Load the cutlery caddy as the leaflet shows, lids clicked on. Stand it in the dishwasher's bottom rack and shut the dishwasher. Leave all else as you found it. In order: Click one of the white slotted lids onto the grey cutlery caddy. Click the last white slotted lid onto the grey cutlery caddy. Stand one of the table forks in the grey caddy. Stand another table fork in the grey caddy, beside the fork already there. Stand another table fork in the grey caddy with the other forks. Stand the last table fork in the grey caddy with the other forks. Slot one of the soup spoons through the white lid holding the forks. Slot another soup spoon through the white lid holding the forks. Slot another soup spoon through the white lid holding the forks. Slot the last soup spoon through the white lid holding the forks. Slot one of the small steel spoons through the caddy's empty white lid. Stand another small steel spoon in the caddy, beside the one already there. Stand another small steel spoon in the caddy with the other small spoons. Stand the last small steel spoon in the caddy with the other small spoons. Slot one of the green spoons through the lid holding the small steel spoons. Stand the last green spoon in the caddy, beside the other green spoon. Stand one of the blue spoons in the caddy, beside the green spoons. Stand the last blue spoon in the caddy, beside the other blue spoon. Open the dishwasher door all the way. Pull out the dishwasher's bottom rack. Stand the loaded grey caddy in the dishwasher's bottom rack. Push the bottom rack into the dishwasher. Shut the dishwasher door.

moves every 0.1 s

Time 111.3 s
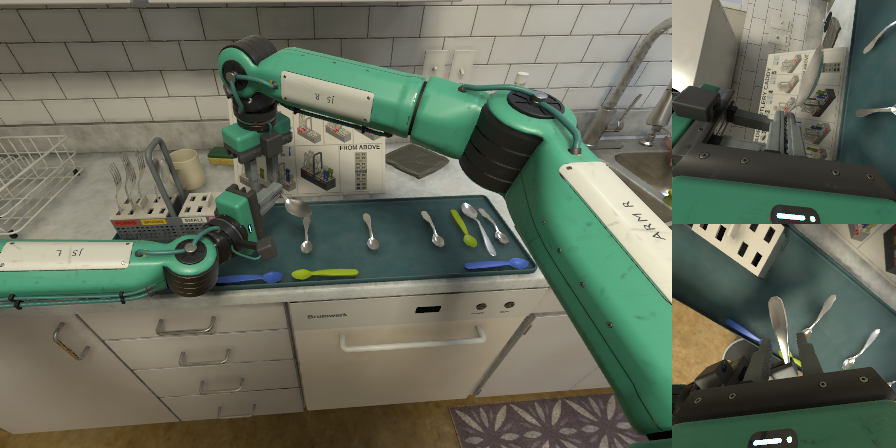C541 R463587378492599507567500574032e551542334 L470587375544500590500600500002e362562296 E497541

R529486504500485499500 L496498488497497492500
R548495507500475499497 L489498483494495486500
R561504509500467499500 L479498483492492479500
R567510510499464498500 L468497488491491475500
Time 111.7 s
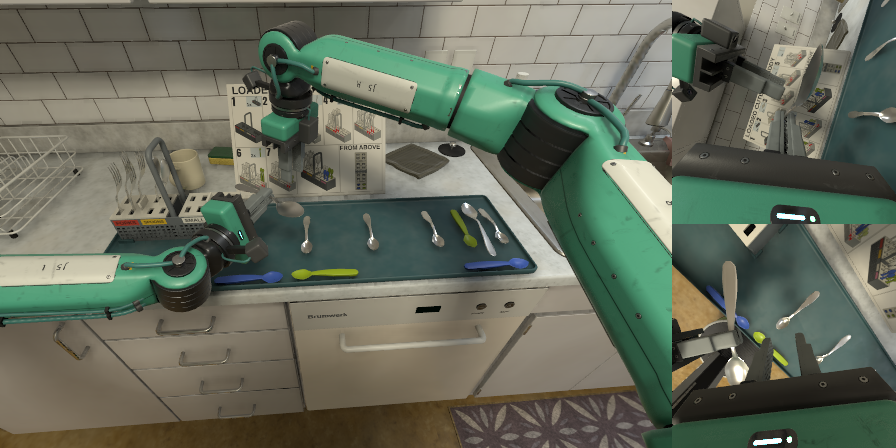C541 R480584381492600505539499592029e566543335 L465586369537499593520598493002e358566291 E497541

R568511511499463498500 L457496495490491473500
R566512509499463498496 L451494501490491473500
R566514508500463498500 L449495503491490474500e480500467
R567516507500463498500 L451495503490490474500e482497468
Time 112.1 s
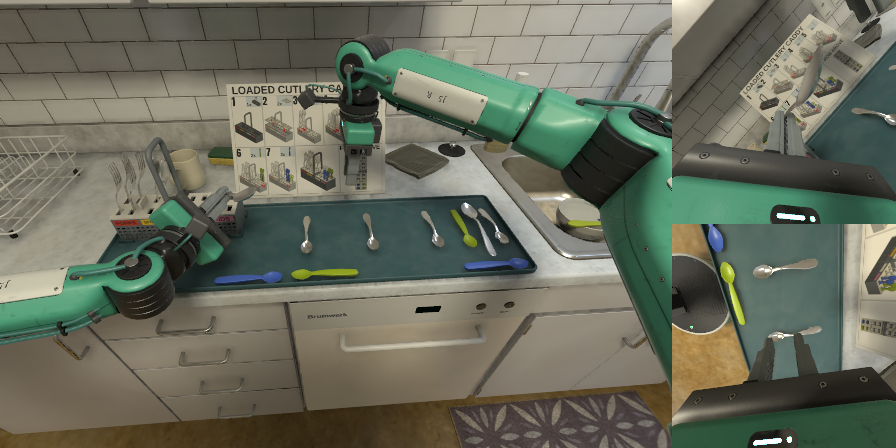C541 R509590386493600500485499599025e588548332 L444585369523501597558580485002e349569277 E497541

R567517505500464498500 L452495502490491474500e484496467
R567518503500464498500 L451496502490491474500e486496467
R566521501501464498500 L450496502490491474500e488494468
R565522500501464499500 L452497505490491474500
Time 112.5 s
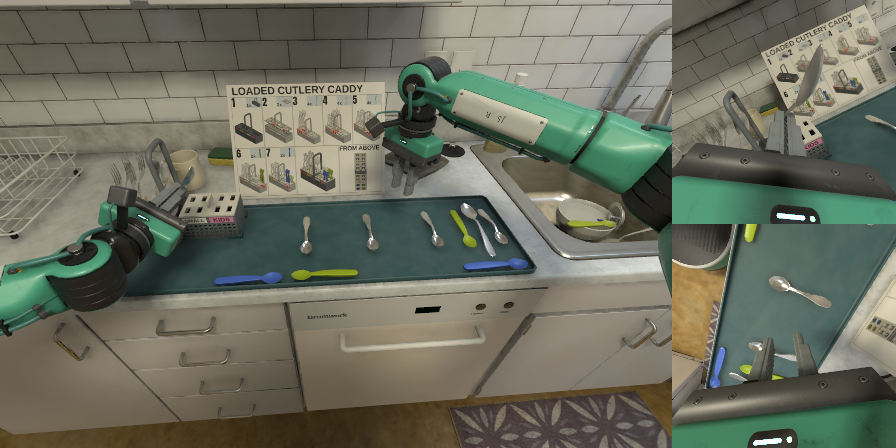C541 R537599388496600498436499577025e607553325 L423584370512509599586549485002e342567262 E497541

R565524498501465499500 L454497511491490474500
R565525497501465499500 L456498519491491475500
R564526497501465499500 L460499529491491476500
R562525496501466499500 L465500535491492479500
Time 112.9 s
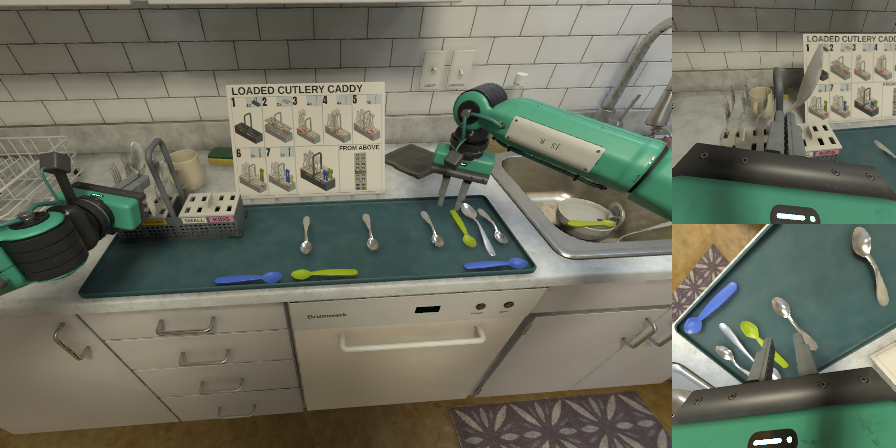C541 R561608388498600498409499541025e623559315 L406583376504518598598516493002e339565255 E497541

R560525496501467499500 L472502538493494482500
R550520497501472499500 L481507531496496488500
R536514497501480499500 L491513519498498495500
R519506498501489499500 L498516508
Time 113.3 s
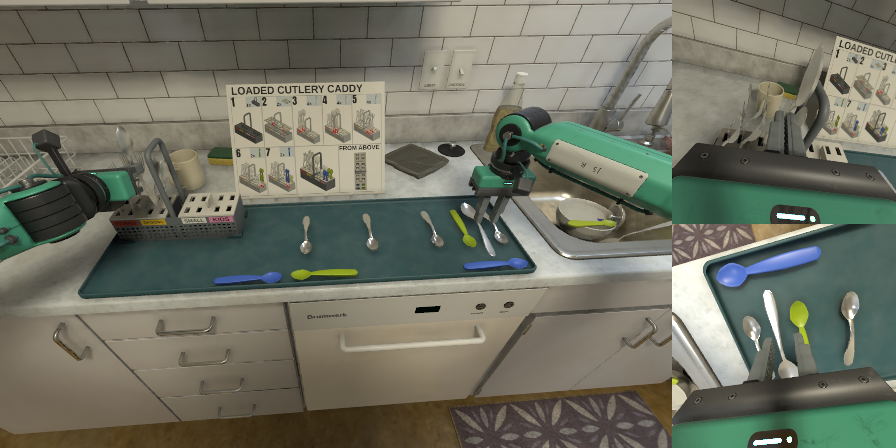C541 R585619386499600499400499496025e633563306 L395587391501526597600492501002e341566261 E497541

R507501498e501497499 L500515502
L501512499
R500499499500500500500 L501509499
L501505499
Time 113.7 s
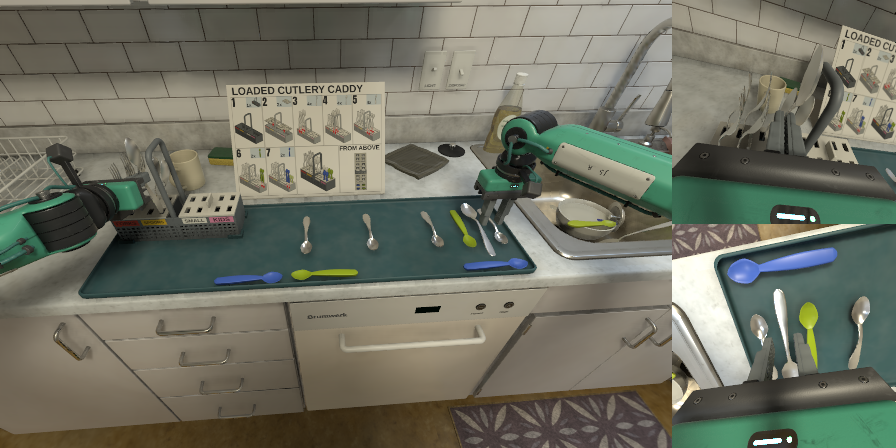C541 R587619386500600500400500492025e634562305 L395593392501526597600493500002e342568262 E497541

hold
hold
hold
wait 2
R498499499 L499499499
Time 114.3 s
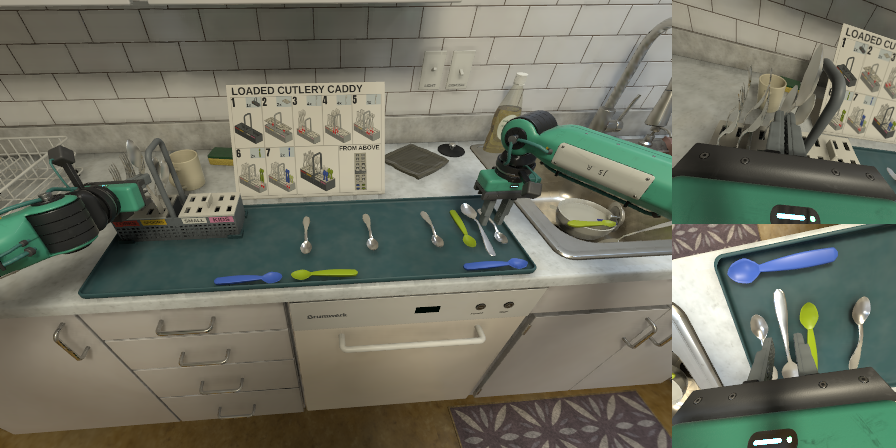C541 R587620386500600500400500492025e634562305 L395593392501526597600493500002e342568262 E497541

hold
L499499498
hold
hold
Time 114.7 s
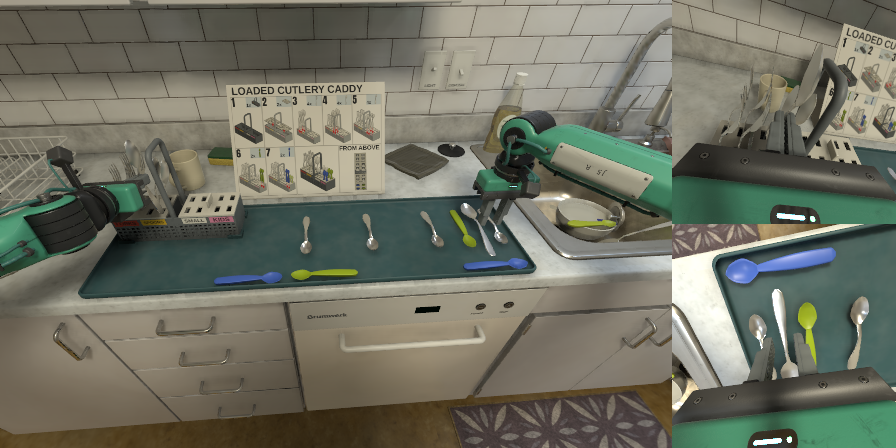C541 R587619386500600500400500492025e633562305 L394593392501526597600493500002e342568262 E497541

R501503499500500500495 L501503499
R501508499 L502509499500500501500
R500515500500501500500 L503516500500500502500
R500520500 L504520500500500504500
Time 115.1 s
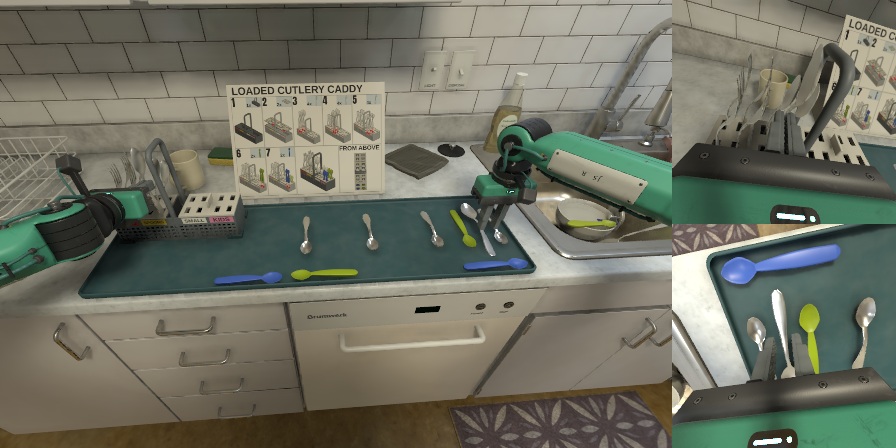C541 R587623387500600500400500492020e633564306 L395597392501526597600494500002e342570263 E497541

R501521499 L505522499500500505500e504506509
R501517499 L505520499501500506500
R500512499 L504516499501500505500
R500507499 L502512498500500504500
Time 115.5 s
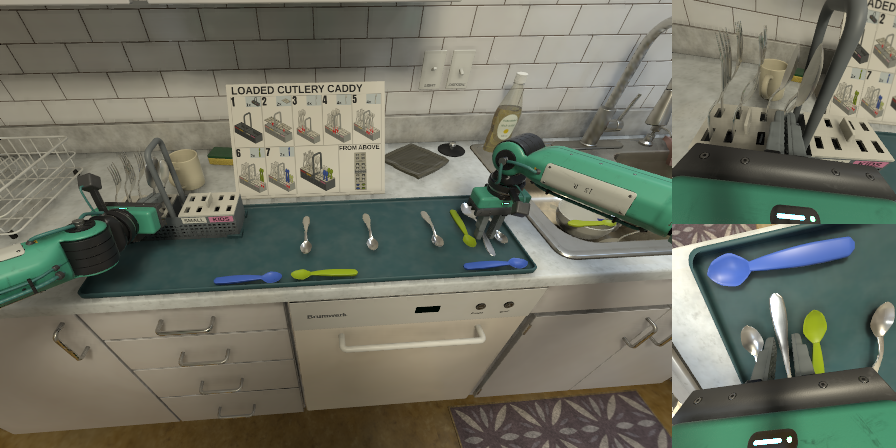C541 R587631386500600499400500493020e633566306 L397607392499525597600503501002e343572265 E497541

R500503499 L501505498
R500500499
hold
R500499499501501500496
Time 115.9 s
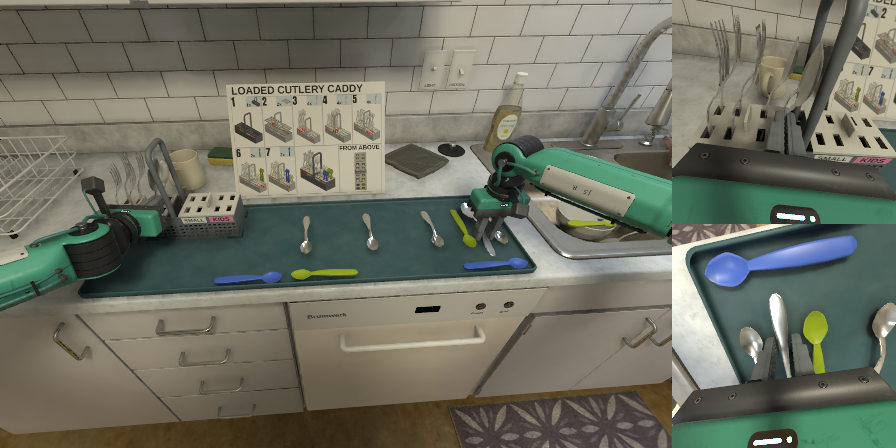C541 R587632387500600500400500493019e633567306 L397608392499526597600504500002e344573266 E497541

R500499499
R500499499500500500500
hold
R500499499500500500496 L500499499500500500510
